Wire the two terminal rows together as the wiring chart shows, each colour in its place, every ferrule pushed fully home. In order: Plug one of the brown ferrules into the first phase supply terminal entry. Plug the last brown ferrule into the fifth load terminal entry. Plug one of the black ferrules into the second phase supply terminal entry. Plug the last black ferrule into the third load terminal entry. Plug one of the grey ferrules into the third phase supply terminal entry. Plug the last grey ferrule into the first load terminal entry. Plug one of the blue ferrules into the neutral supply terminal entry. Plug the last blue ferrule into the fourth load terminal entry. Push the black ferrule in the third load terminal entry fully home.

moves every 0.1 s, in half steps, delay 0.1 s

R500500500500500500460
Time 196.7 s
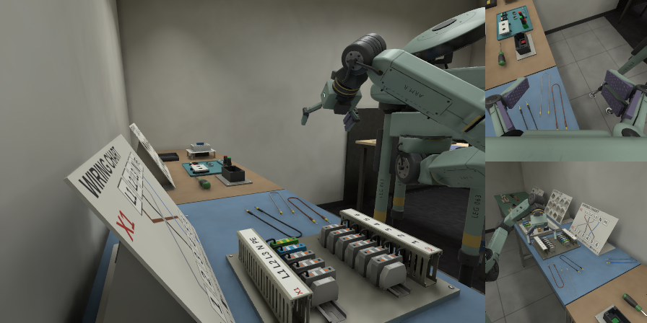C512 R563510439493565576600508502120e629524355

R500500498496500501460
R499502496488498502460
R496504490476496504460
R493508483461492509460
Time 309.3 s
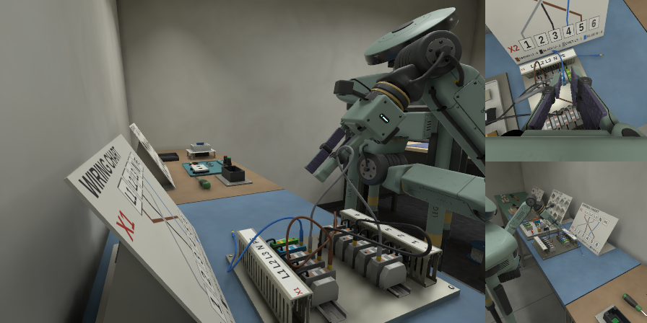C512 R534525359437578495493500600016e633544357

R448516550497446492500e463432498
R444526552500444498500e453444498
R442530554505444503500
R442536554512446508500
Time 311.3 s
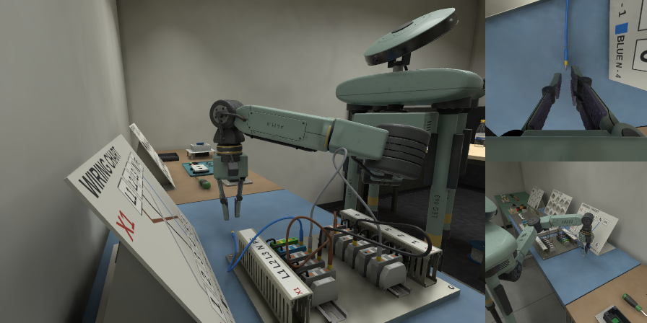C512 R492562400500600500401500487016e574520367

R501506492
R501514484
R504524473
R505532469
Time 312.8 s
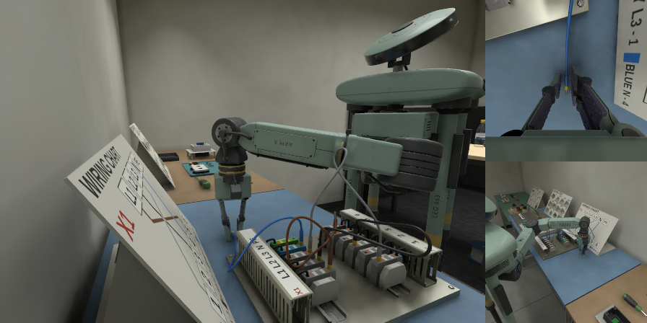C512 R494572392500600500401500487015e579525364

R500502500500500500487
R500500500
hold
hold
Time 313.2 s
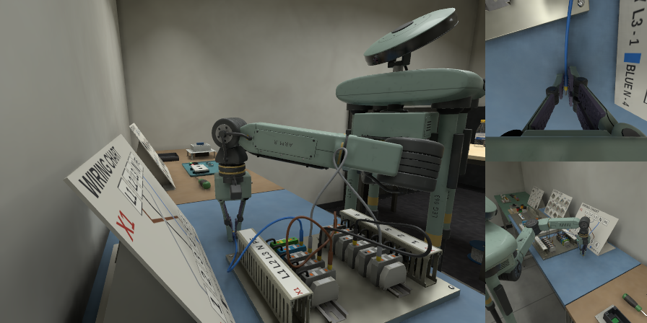C512 R494572392500600500401500487006e579525364

hold
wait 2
R500490500
R500478498500500502500
R499462494497504507500
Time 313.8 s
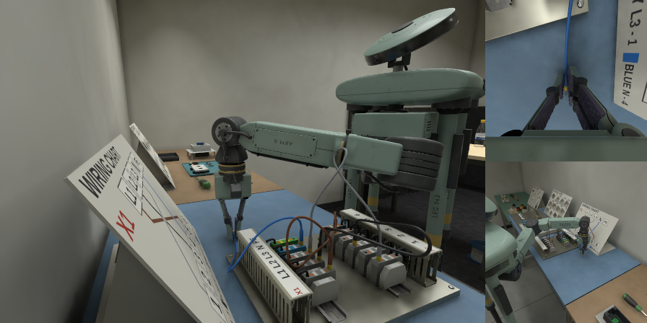C512 R494570391499600500401499487006e579524364

R498452490494510511500
R497442484489518518500
R498438476486524527500
R497440472483526531500
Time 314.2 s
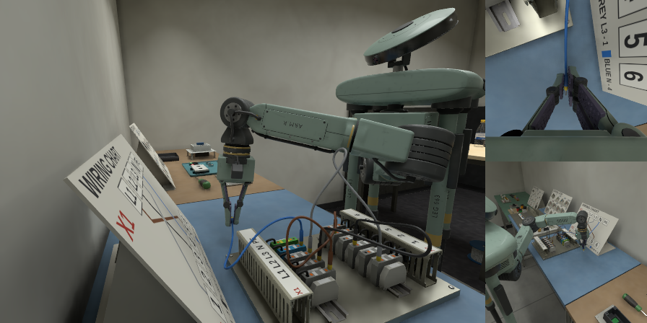C512 R493558388485599493401485500006e585519363

R497442468479530534500
R496442464475532535500e560504484
R497440460473534533500e558510484
R498434452472536527500
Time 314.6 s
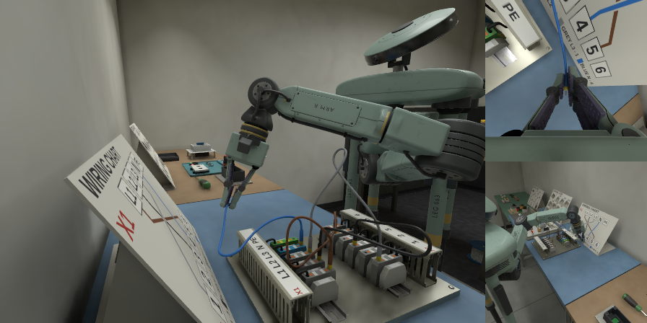C512 R493545380459589483411464527006e598519360

R501430447471536521500
R507434446470534515500
R515436447469534511500
R533448456471534507500
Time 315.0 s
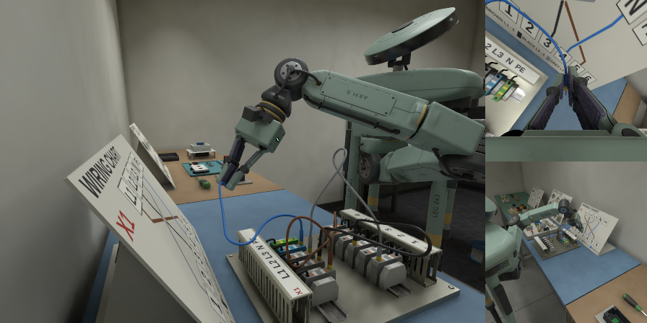C512 R494530369443579478427463558006e608519358

R555462466472530503500
R578480481476526500500
R594490492477524498500
R603500497481522497500
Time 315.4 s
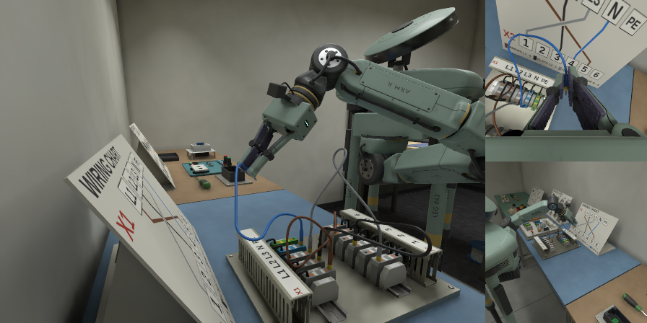C512 R510525364437574476442476578006e625523358

R606504500481520497500
R604512501483518497500e589554513
R602518501483518497500
R602524501486516498500
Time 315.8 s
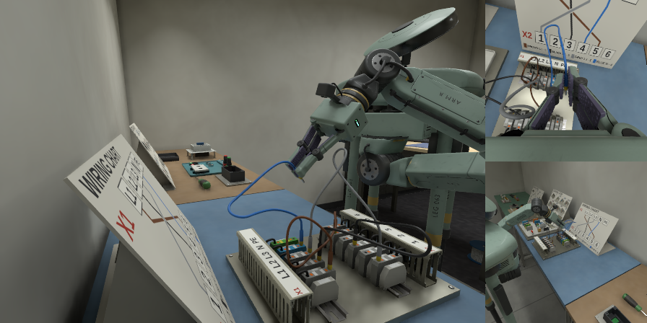C512 R533527364434570475454488588006e646534361

R602530501486514500500
R589538501486512502500
R573548500487510504500
R544556497489508506500
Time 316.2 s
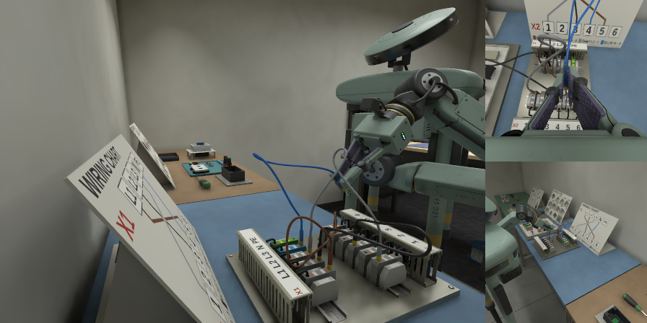C512 R553534364429565473462498593006e664553370

R517558493491504508500
R490556491495502509500
R474550488497500509500
R467536487499500504500
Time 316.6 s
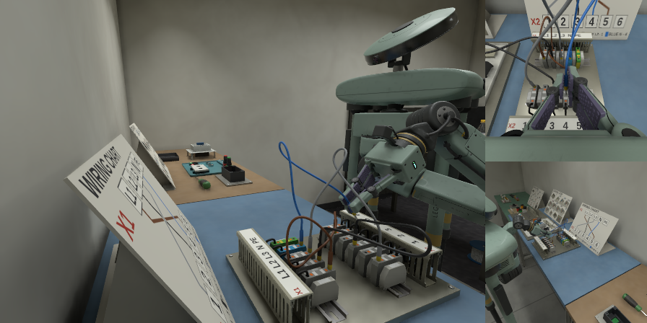C512 R552546362425559471464500593006e666570376

R470522489498500502500
R478512492
R485508494
hold
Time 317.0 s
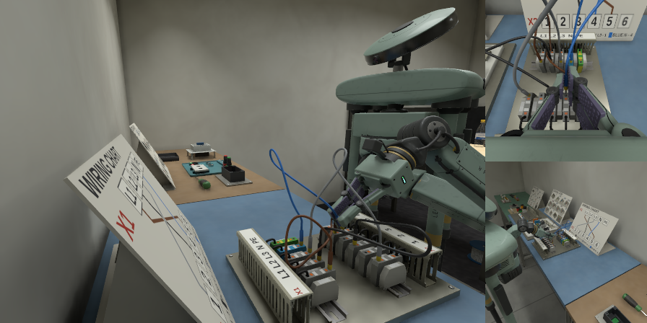C512 R547550360424558471464500593006e663572374

hold
hold
hold
hold
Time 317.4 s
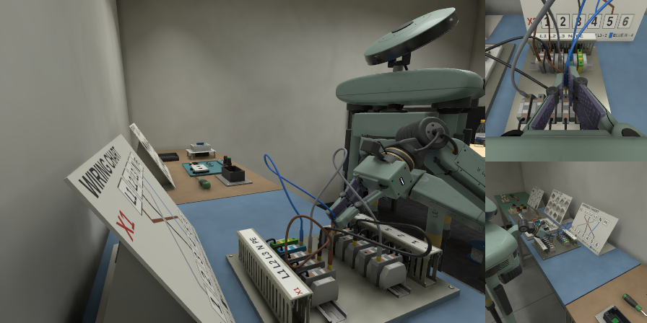C512 R547550360424558471464500593006e663572374

hold
R500506500
R498512500
R498516500
R500514500
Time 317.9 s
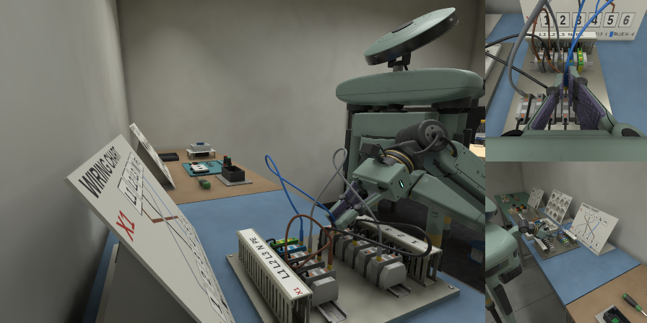C512 R546552360424558471464500593006e663574375

R500510500
R502510500
R504510501
R509510503
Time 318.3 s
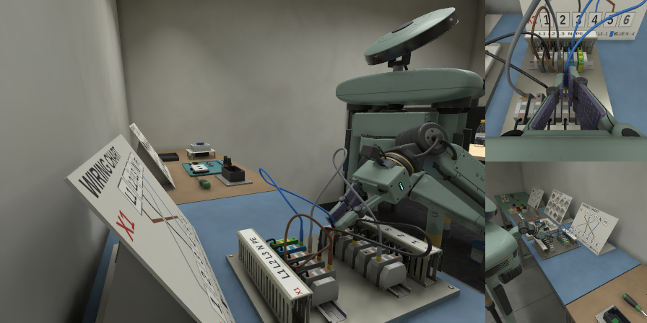C512 R546552360423557471464500593006e663575375

R511508504502500498500
R511504504
R515502506
R517502507
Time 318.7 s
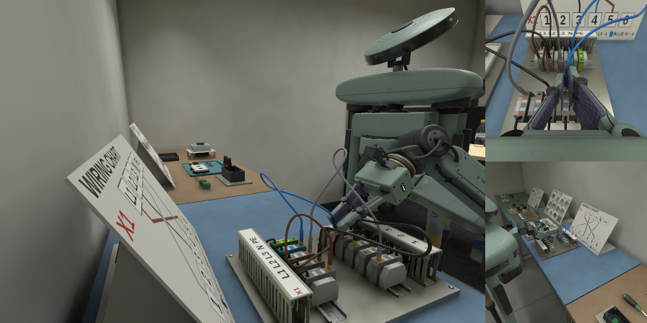C512 R548552360423556470464500593007e664576377

R517504507
R515504508
hold
hold
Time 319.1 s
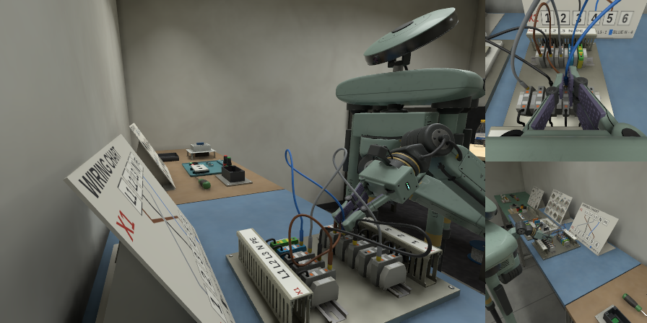C512 R550552361423557470464500593006e666577378

hold
hold
hold
hold
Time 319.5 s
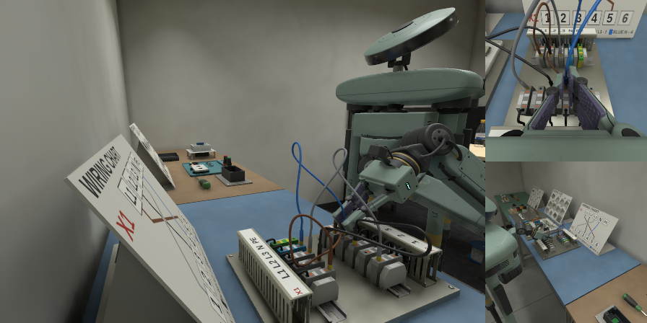C512 R550552361423557470464500593006e666577378

hold
R507504503
R509506505
R507508505
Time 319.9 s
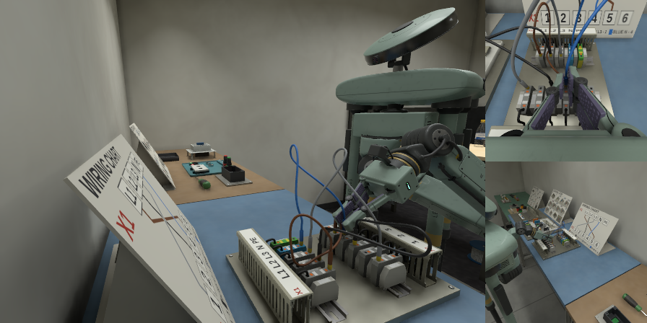C512 R551552361423556470464500593006e666577379

R505512503
R505516503
R505518503
R503522504
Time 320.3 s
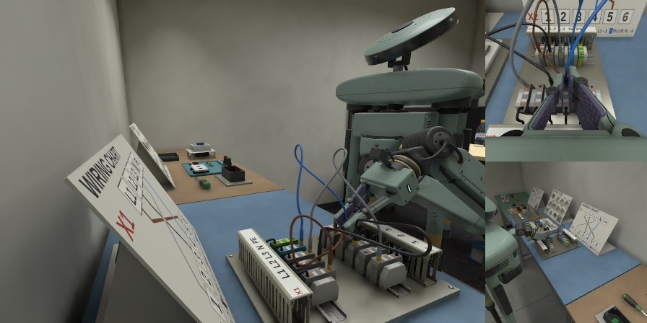C512 R551554361423556470464500593006e667579380

R503524504
R502524502
R502524502
R502526502
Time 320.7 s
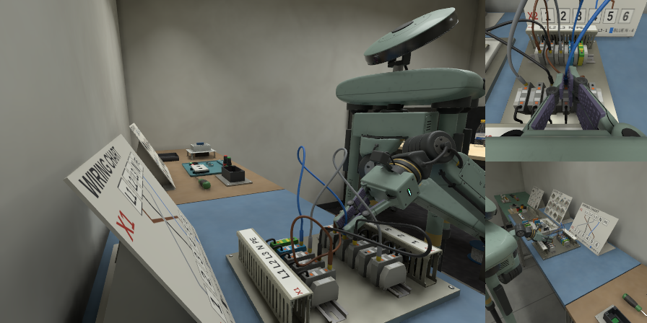C512 R551555361422555470464500593006e667581382

hold
R500526502
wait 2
R500516502
R500506502
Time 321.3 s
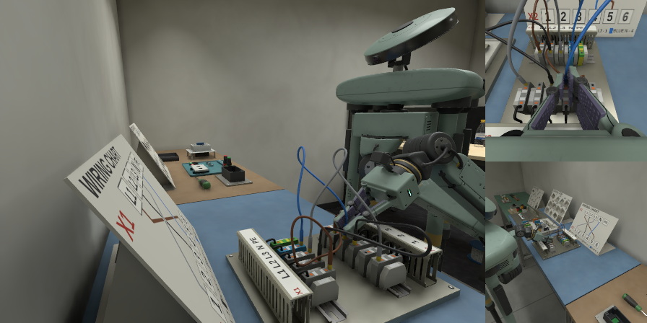C512 R551555361422554470464500593006e667581381

R500500502
R502496502
R502494502
hold
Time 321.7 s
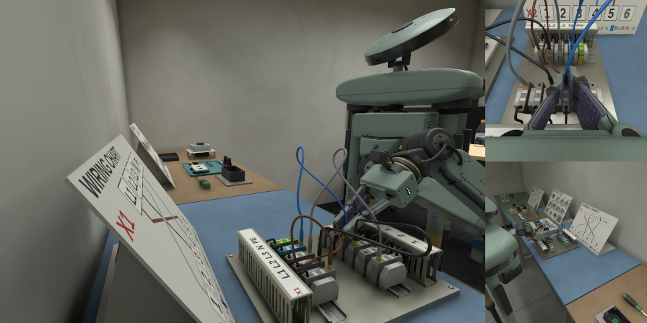C512 R551555361424558471464500593006e666578379

hold
R500500500
hold
hold
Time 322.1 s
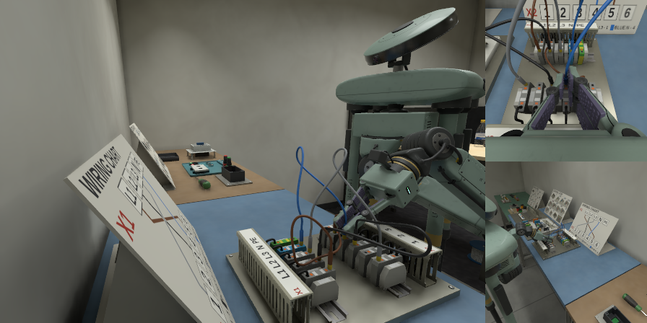C512 R551555361424558471464500593006e666578379

hold
R500500502500500500514
R500500502500500500510
hold
hold
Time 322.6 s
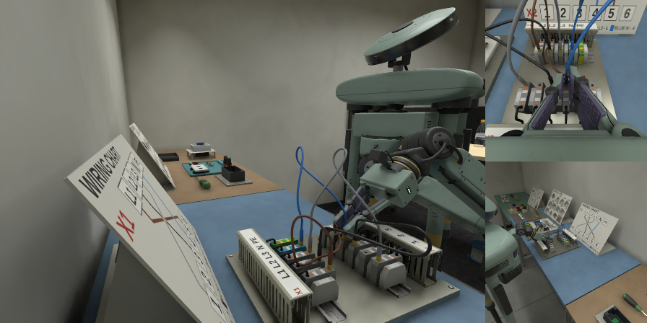C512 R551554361424558471464500593014e666578379

R498502502
hold
hold
hold
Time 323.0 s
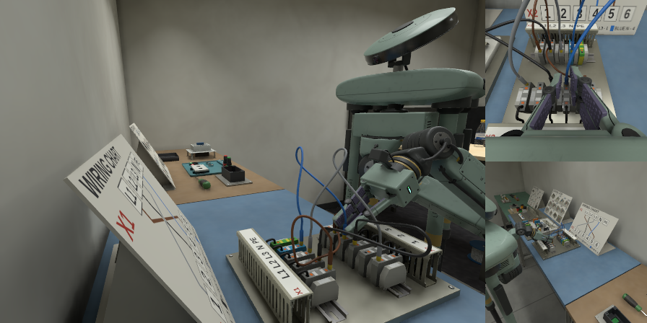C512 R551554361424558471464500593015e666578379

R505494505
R514482508
R524464512500500498500
R535442514499500496500
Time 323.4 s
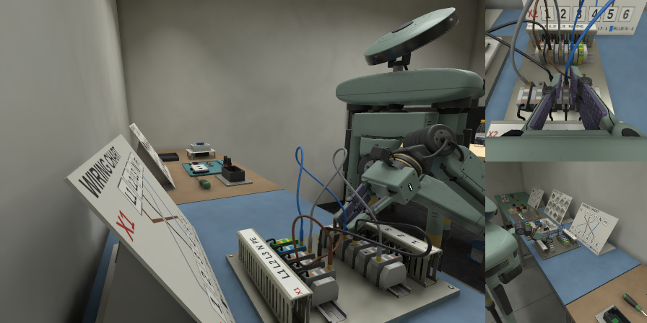C512 R553552362424558471464500593016e668574379

R543426515503500491500
R547416516506500487500
R545418517507502483500
R541426517509502480500
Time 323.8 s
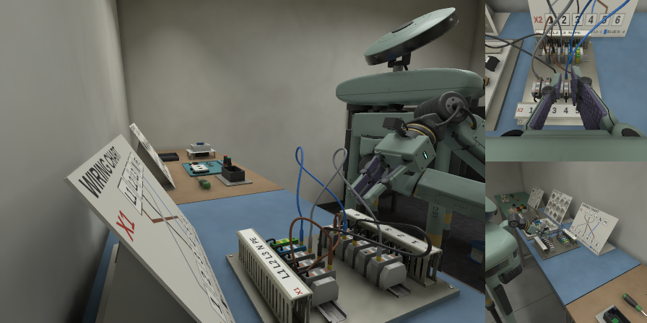C512 R563535366429564472464501593016e672555377

R533444513508500485500
R519466507505500491500
R509484503
hold
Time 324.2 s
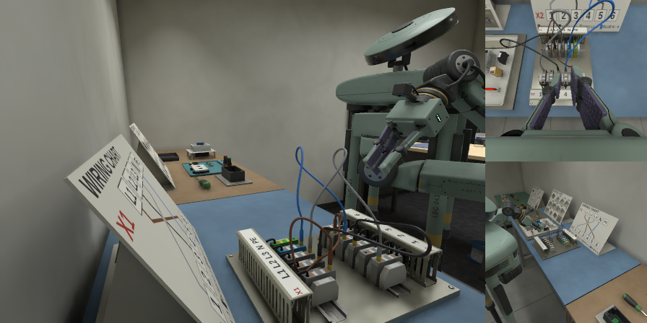C512 R569525368435572475464500593016e672544377

hold
hold
R500502498499498494500
R499502496496496487500
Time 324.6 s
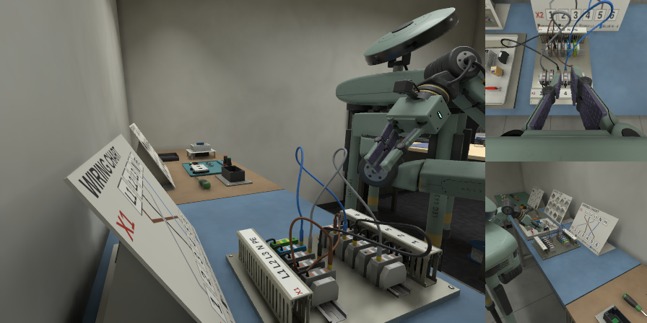C512 R569525368436573475464501593016e672543377

R496504490486492476500
R493508485479488469500
R491514483474486466500
R488522480471486471500
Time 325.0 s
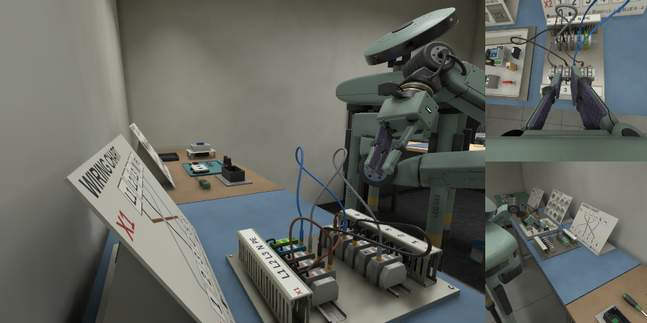C512 R568526365456580460459522589016e669527377

R486530478480492487500
R484534478493500507500
R484536480507510529500
R485536484516516544500
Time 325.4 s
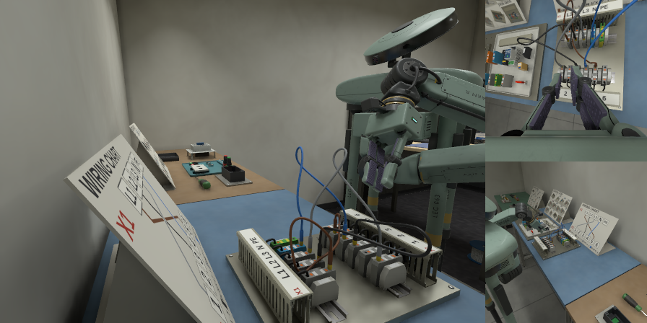C512 R564534361453576454458526587016e670533376

R488532488518516548500
R488528492516516544500
R491520495512512533500
R495514497508506521500
